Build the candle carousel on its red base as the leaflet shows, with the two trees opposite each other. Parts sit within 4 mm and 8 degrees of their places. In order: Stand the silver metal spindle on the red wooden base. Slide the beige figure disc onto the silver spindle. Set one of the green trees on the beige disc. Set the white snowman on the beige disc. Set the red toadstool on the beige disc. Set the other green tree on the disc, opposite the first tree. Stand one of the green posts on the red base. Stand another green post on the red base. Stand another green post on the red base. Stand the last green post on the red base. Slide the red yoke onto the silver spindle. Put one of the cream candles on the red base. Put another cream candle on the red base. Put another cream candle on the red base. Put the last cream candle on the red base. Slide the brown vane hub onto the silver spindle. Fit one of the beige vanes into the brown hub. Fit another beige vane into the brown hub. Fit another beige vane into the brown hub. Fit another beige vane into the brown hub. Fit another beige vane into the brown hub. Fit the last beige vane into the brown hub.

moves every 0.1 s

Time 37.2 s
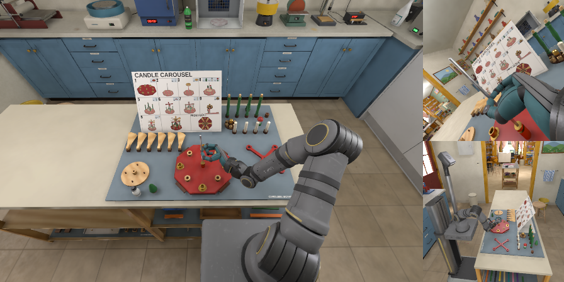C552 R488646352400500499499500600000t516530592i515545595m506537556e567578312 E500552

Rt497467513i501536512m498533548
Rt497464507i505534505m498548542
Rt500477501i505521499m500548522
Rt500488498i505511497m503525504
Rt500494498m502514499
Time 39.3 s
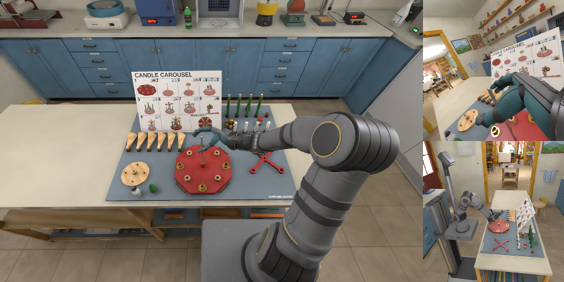C552 R485625350412536470465494594060t513502605i520575606m505574605e551553292 E500552

R434476498512483484500t500504500m500495500
R430486497513483485500t500506500i500495500m500495500
R427498496514484486500t500510500i500491500m500495500
R425508495514484487500t500510500i500489500m500495500
R425517494514486488500t500509500i500494500m500495500
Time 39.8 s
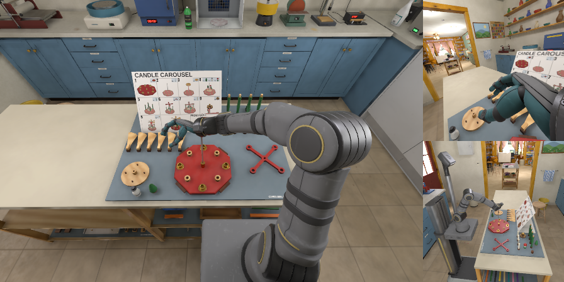C552 R458621348430559460443488582041t513513605i520565606m505567605e542553294 E500552

R426525493513487488500t500503500i500495500m500495500
R430535493511490487500t500503500m500495500
R435543494509492487500t500503499i500496499m500498499
R441551495507493486500t500502500i500499500m500498500
R446557496506494486500
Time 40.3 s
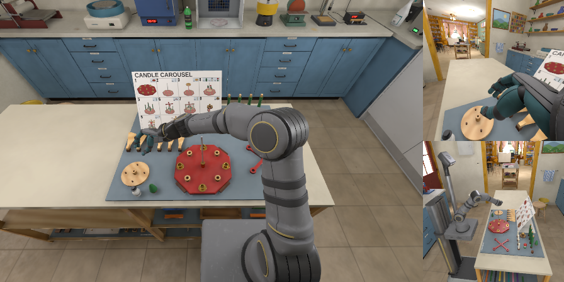C552 R432634346448575460430489570029t513519604i520560605m505562605e528563306 E500552

R451563496505495485500
R457565496505496486500
R468562497504497487500
R480553498504497490500
R491537499503498493500
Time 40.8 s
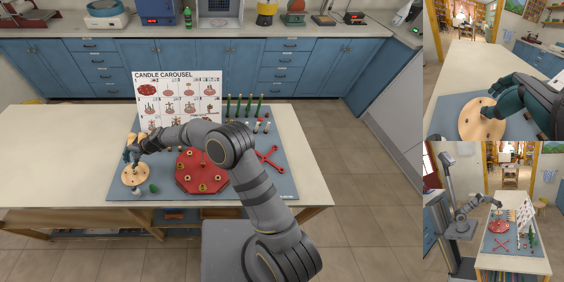C552 R416658345465585461424498565029t513518605i520560606m505561605e508577309 E500552

hold
R500508500
hold
hold
hold
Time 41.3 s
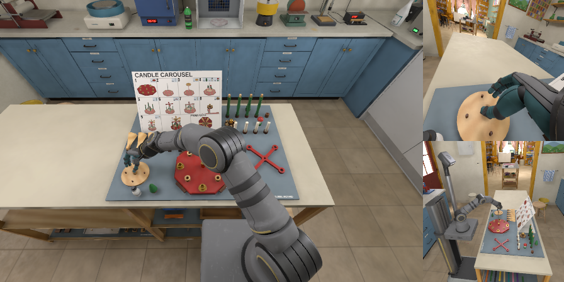C552 R415663345468587462423499564029t513518605i520560606m505561605e505580309 E500552

R502508500499500500500
R502516500t500503500i500496500m500497500
R503523500t500505500i500494500m500495500
R502523500t500506500i500494500
R502517500t500505500i500493500m500495500
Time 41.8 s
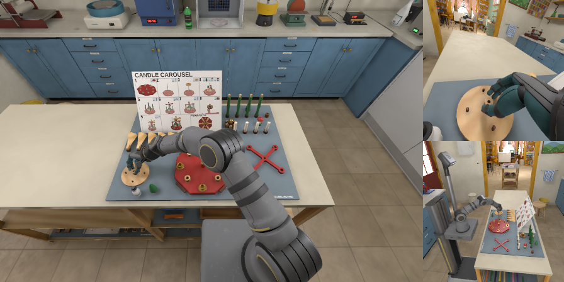C552 R416669344468587462423500564020t513523605i520555606m505556605e505584311 E500552

Rt500505500i500493500m500495500
Rt499505500i500493500m500495500
Rt499505500i500493500m500495500
Rt499500499i500498499m500495500
Rt500504499i500496499m500499500
R501499500t500509498i499495498m500498499
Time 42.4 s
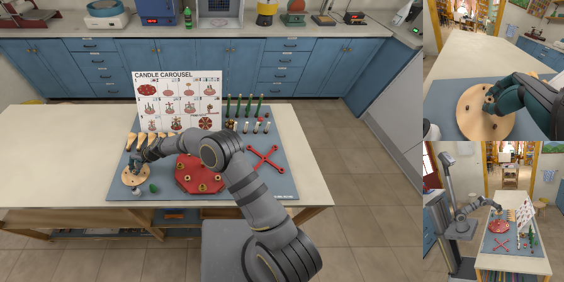C552 R416671345468587462423500564012t513525605i520549606m505551606e505586312 E500552

R501491500t501514496i499493498m500497498
R502480500t501514496m500496498
R508467501i498493497m500495497
R516458502t501510497
R527450503t501509497i498494498m500495498
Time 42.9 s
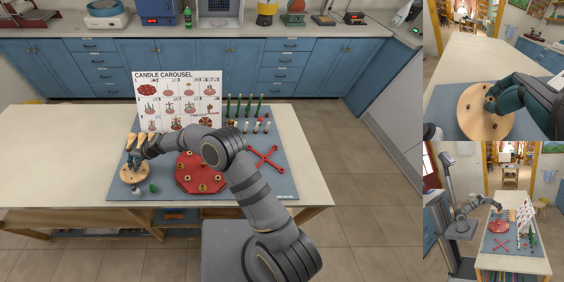C552 R417663345468587462423500564010t512527605i520548606m505552605e507580310 E500552

R536446504t502510497
R544445504t502512496
R548445505i499493498m500495498
R551447505e530460474
R553448505e528464471
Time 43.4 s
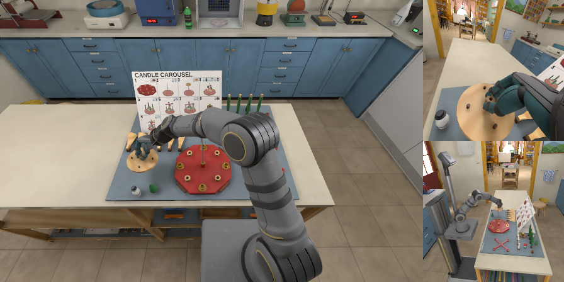C552 R433643347467587462424500565009t513527604i521548606m506552605e519564303 E500552

R555450505i498493497
R557452505499500500500
R558453505
R558454505
R558453505499499500500
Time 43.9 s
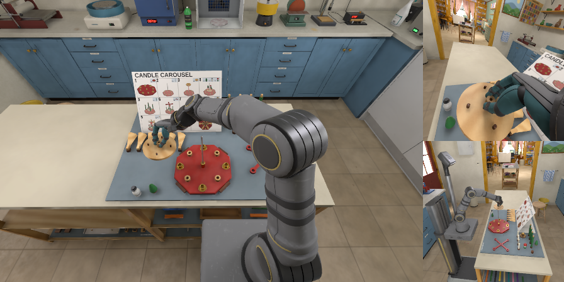C552 R454624349467586462424500565009t513527604i520548606m506551605e529553291 E500552

R558453505
R560457506
R562462506
R564473506
R561485506
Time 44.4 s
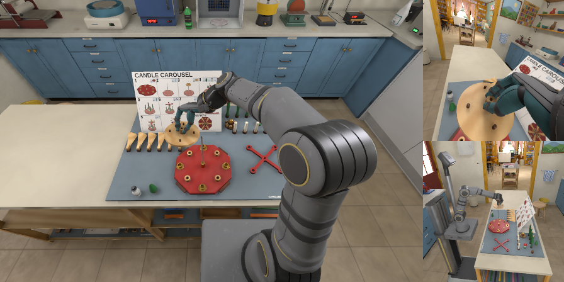C552 R474610350467586462424500565009t513527604i520548606m506551605e536548282 E500552

R550499504
R535509503
R520510502
Rt503512497m499494498
R504503501500499499500
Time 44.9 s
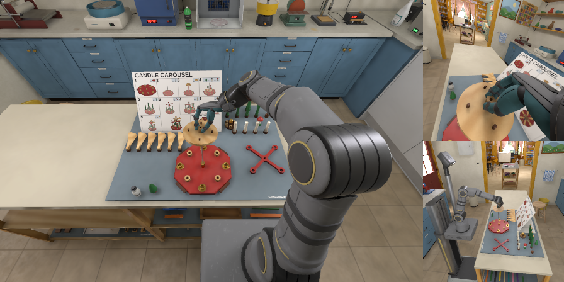C552 R490610352467586461423500564009t513527604i520548606m506551605e538548281 E500552

hold
hold
R501499500500500500500
R501499500501499500500
R500500499504496498500
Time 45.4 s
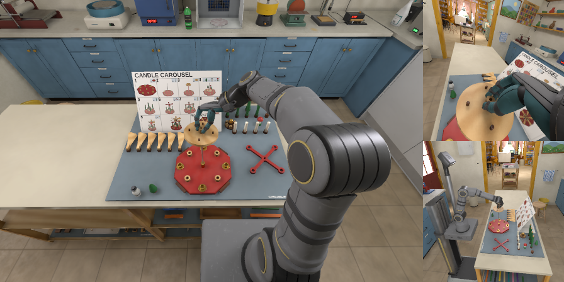C552 R490610352468586461423500564009t514527605i520548606m505550605e538548281 E500552

R499502498508491496500
R499505497509490496500
R499507497508491496500
R500512498t500513496i499494498m500496498
R500518500
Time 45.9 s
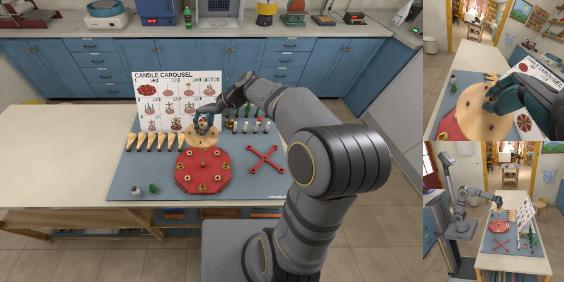C552 R490612351476591467417498555009t514527605i520548606m505550605e538548281 E500552

R499526502
R499533503
R499540503
R499546502
R500550501
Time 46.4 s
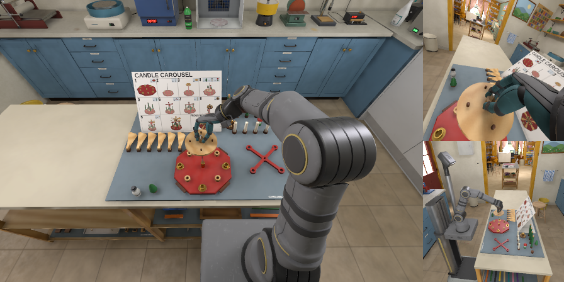C552 R490625352477591467416499554009t513527605i520548606m505551605e538550287 E500552

R500552500
R501552500
R501552500
R501548500
R501544500
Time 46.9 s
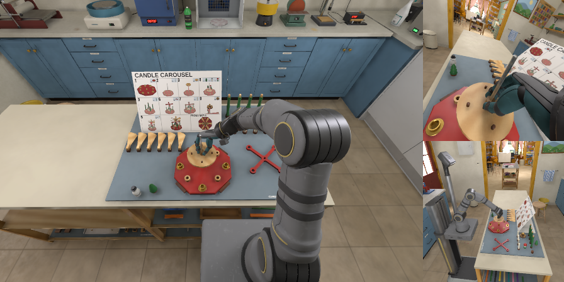C552 R490646352477591467416499554009t513527605i520548606m505551605e538555297 E500552

R501535500
R501527500
R501520500
R500517500
R500512500
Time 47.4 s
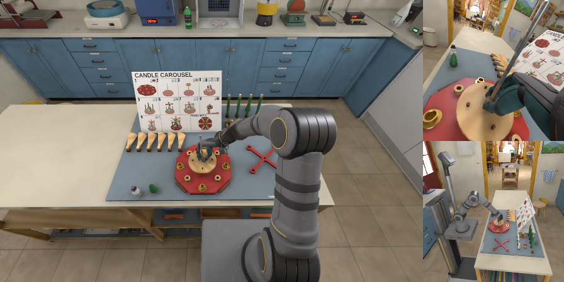C552 R490656352477591467416499555009t513527605i520548606m505551605e539559303 E500552

hold
hold
R501500500
hold
hold
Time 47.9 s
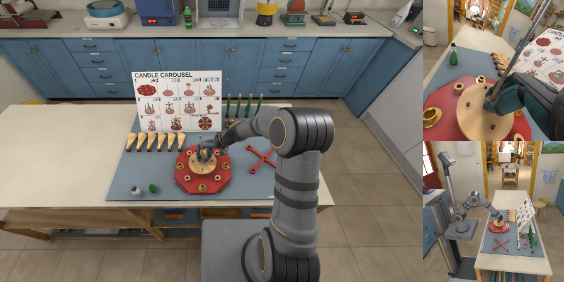C552 R489659352477592467416499554009t513527605i520548606m505551605e539560304 E500552

Rt501506498i499497499m500497499
Rt501500500i500499500m500499500
Rt500499500i500501500m500501500
Rt500499500i500502500m500502500
Rt499498500i500503500m500503500
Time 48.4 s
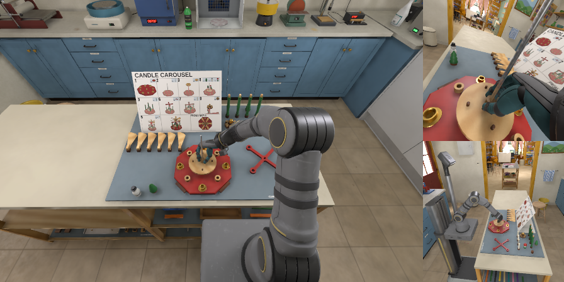C552 R490659352477592467416499555013t514525605i521550606m505553605e539560304 E500552

Rt500498500i500503500m500503500
Rt499494500i500509500m500507500
Rt500496499m500505500
Rm500503500
Ri500502499
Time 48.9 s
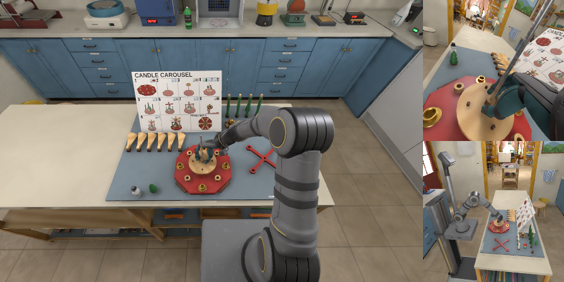C552 R490659352477592467416499555025t513521604i520558605m505559605e539560304 E500552

hold
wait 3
R503489504
R506478508
R509467512
R509462514501499500500t500499500i500501500m500501500
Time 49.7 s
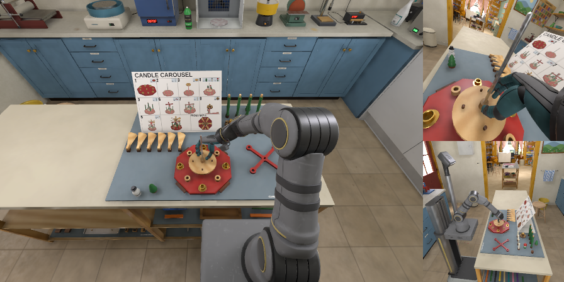C552 R491652354477592467416498555025t513521604i520558605m505559605e539559302 E500552

R503461515502496500500
R493462515503492499500t500498500i499502500
R475468513505486498500m500501500
R459475509507482497500m500501500
R445484500509480496500i500501500
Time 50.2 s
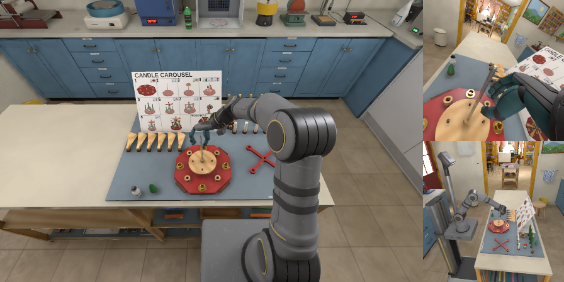C552 R484640359484594470409498541029t513519604i520560605m505560605e536557300 E500552

R438492488511479496500t500498500m500502500
R438500474511480497500m500501500
R441505462511481498500i500501500m500502500
R445509455511483499500m500501500
R448512451511484500500e481495487
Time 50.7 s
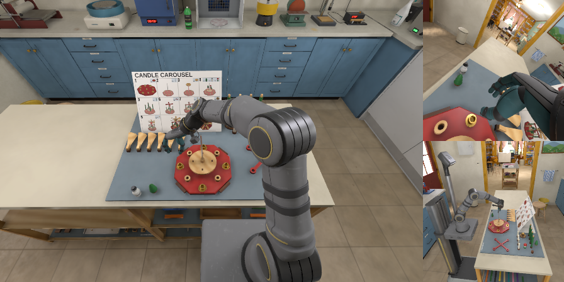C552 R461641348494598481401497516032t513517604i520562605m505562605e529558299 E500552

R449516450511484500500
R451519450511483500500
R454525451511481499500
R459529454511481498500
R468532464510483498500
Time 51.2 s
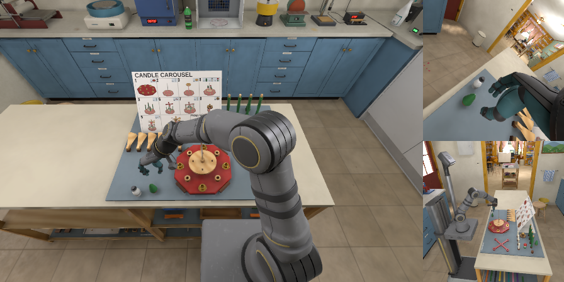C552 R444648331498600493400498494032t513517604i520562605m505562605e520558297 E500552

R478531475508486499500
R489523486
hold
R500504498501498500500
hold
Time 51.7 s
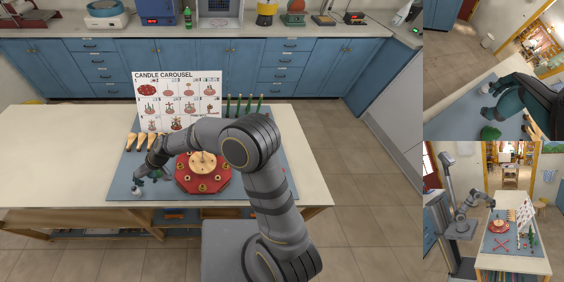C552 R439657325500600500402500482032t513517604i520562605m505562605e516562299 E500552

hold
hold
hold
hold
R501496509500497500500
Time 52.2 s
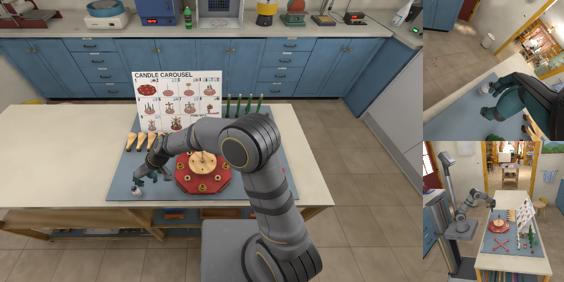C552 R439657325500600500402500481032t513517604i520562605m505562605e516562299 E500552

R502492519500493500500
R504487534500487500500
R506485545500482500500
R508490550500480500500
R509499549500480500500
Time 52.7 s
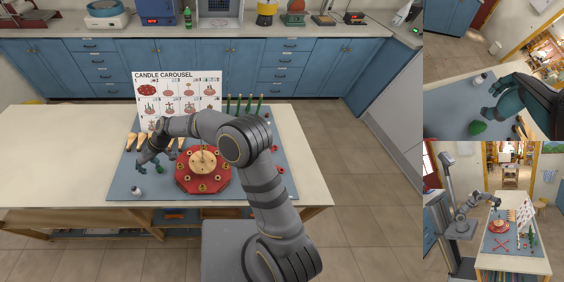C552 R440653339500600500407500463032t513517604i520562605m505562605e515567305 E500552

R508509539500483500500
R506514527500487500500
R504513515500492500500
hold
R502503503500498500500
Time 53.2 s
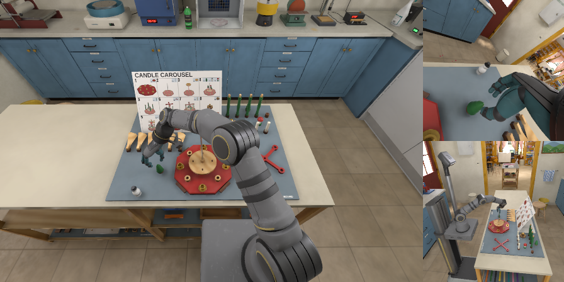C552 R442657348500600500414500450032t513517604i520562605m505562605e513578312 E500552

hold
hold
hold
R501509500
R501520500t500502500i500498500m500497500
R501527500t500504500i500496500m500495500
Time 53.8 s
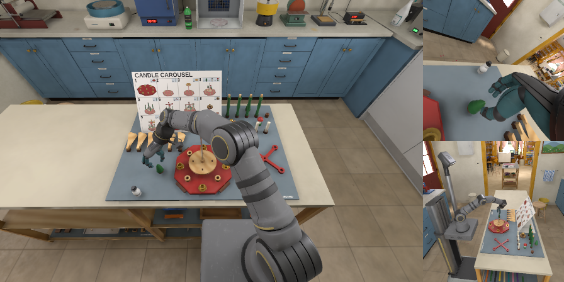C552 R442658348500600500414500449032t513517604i520562605m505562605e512580313 E500552

R501528500m500495500
R501519500t500503500i500496500m500495500
Rt500503500i500496500m500495500
Ri500496500m500495500
R501501500t500503500i500496500m500495500
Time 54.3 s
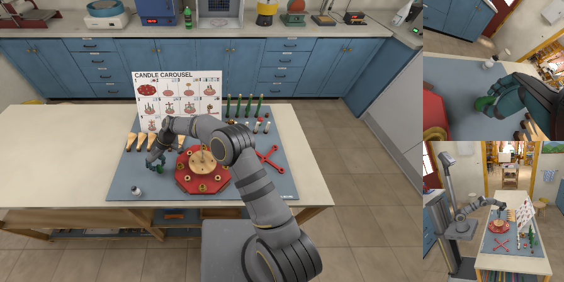C552 R442667348500600500414500449021t513522604i520556605m505555605e512583314 E500552

Rt500503500i500496500m500495500
Ri500496500m500495500
Rt499503500i500496500m500497500
R501498500t499498500i500496500m500500499
R501490500i500496500
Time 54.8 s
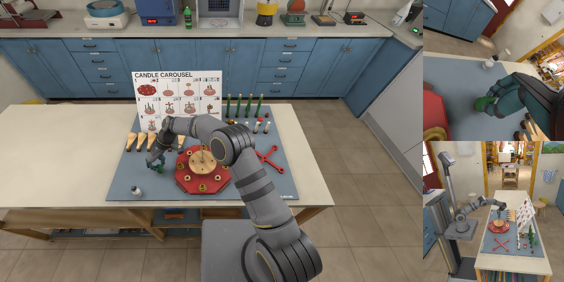C552 R442667348500600500414500449014t513523604i520550605m505550606e511583315 E500552

R503479501500498500500t500501500i501500500m500498499
R511465505500494499500t501506499i500499499m500496499
R522457509500489499500t501510498i499498499m500495499
R536454514499485498500t500507499i499498499e511486497
R548456515499482498500
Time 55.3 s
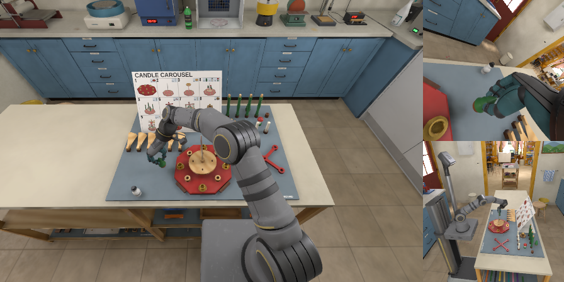C552 R447655350501600500419501442012t513525604i520549605m505549605e514579313 E500552

R557462511499482499500t500506499i500497499m500495498
R564469505499484500500t500508498
R567480498499485500500t500509497m500494497
R565492495500487500500t500510497i499496499m499493497
R553505494500489500500
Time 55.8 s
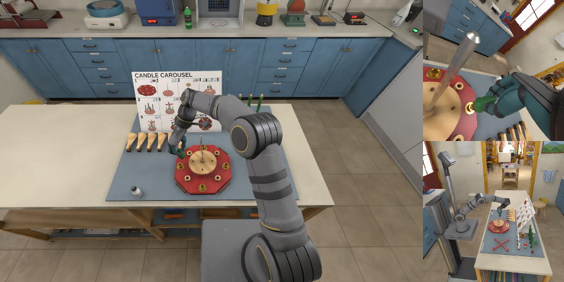C552 R470644352501600500433501426011t513525604i520548605m506549606e524571312 E500552

R537513495500492500500
R521513497
hold
hold
hold
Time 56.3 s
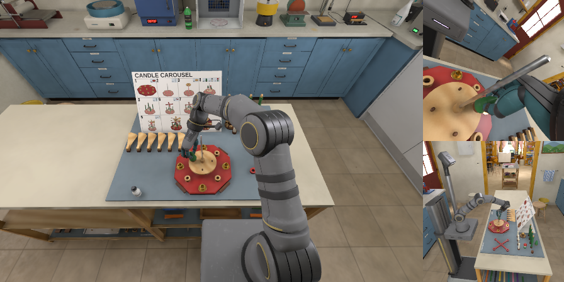C552 R479648351501600500438501421011t513525604i520548605m505549606e528569311 E500552

hold
hold
R502501500498499505500
R503503501497499510500
R504506501497499510500
R503507501497500508500
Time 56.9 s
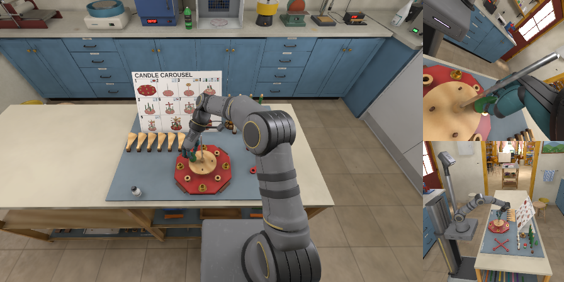C552 R479649351496600498439496421011t513525604i520548605m505549605e530570313 E500552

R502509500
R501510500
R501508500
hold
hold
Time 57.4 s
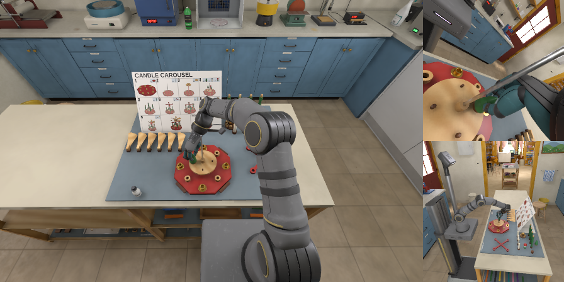C552 R480652351491600496439491421011t512525604i520548605m505549606e530572314 E500552

hold
hold
hold
Rt500507498i499498499m500494497
Rt500502500i500499500m500498499
Rt500499500i500501500m500501500
